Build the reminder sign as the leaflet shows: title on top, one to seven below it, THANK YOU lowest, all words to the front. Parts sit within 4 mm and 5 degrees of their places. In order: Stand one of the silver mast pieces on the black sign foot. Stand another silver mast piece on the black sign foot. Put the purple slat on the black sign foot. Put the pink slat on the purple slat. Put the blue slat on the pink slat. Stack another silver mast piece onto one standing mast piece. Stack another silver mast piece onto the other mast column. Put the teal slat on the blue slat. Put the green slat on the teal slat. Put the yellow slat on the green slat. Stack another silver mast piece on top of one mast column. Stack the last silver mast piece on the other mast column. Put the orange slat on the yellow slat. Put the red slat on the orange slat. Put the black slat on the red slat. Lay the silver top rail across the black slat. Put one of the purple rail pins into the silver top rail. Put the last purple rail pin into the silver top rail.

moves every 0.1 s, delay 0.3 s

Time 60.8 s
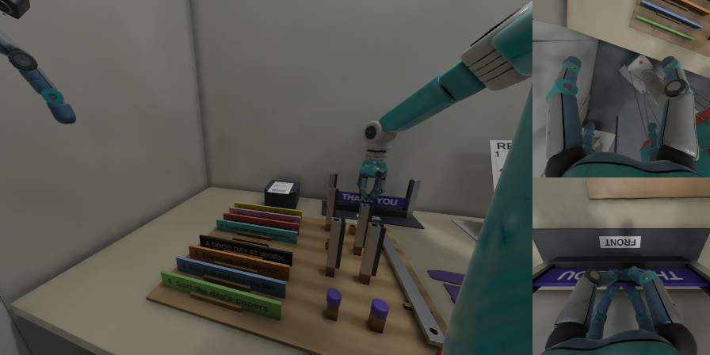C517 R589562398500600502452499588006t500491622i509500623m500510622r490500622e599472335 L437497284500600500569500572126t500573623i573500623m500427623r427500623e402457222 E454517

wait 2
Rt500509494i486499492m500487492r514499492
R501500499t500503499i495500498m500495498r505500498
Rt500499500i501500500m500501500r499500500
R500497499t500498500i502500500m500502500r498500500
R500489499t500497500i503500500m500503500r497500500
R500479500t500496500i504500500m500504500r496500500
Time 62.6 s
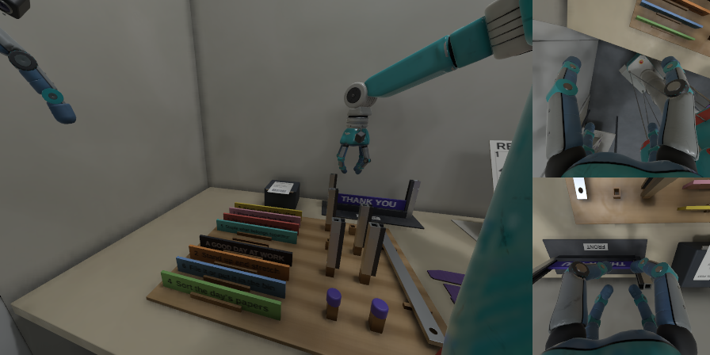C517 R565535394500600502452499588038t500474623i526500623m500525623r474500623e600461332 L437497284500600500569500572126t500573623i573500623m500427623r427500623e402457223 E454517

R439516488500500500500e468517518
R440518488
R441519488
R443521488
R444522488500500500500
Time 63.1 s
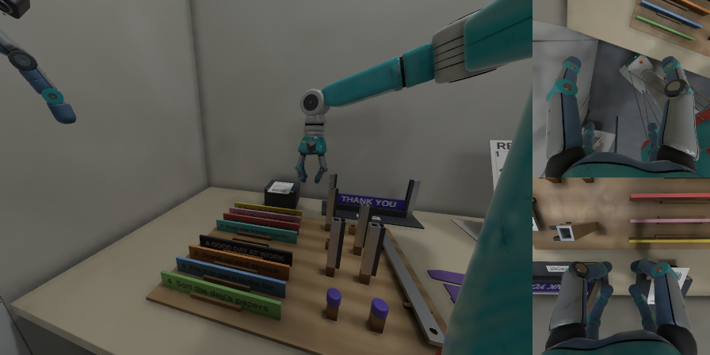C517 R532542387500600500452500588038t500474623i526500623m500525623r474500623e587470341 L437497284500600500569500572126t500573623i573500623m500427623r427500623e402457223 E454517

R447521489
R461521492
R477520495
R491516497
R499511498
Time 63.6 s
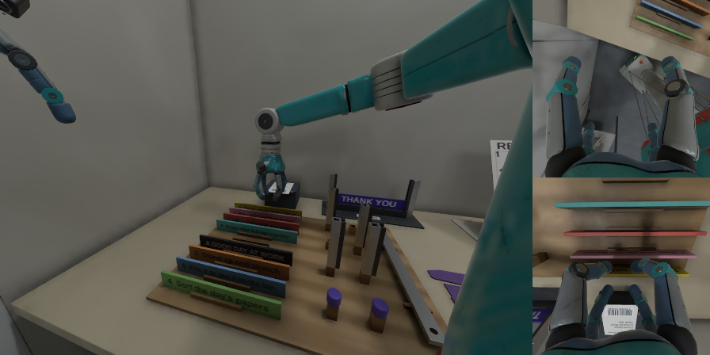C517 R502555381500600500452500588038t500474623i526500623m500525623r474500623e565482347 L437497284500600500569500572126t500573623i573500623m500427623r427500623e402457222 E454517

hold
hold
hold
R501506500t500504500i495500500m500496500r504500500
R502513501
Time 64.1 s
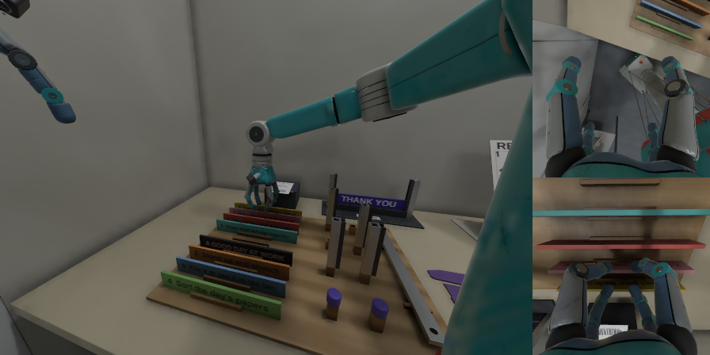C517 R498561381500600500452500588038t500474623i526500623m500525623r474500623e558487347 L437497284500600500569500572126t500573623i573500623m500427623r427500623e402457222 E454517

R502515500t500504500i495500500r504500500
R501512500t500504500i495500500m500496500r504500500
R500509499t500504500i495500500m500496500r504500500
R500505499t500504500i495500500m500496500r504500500
R501502500t500504500i495500500m500496500r504500500
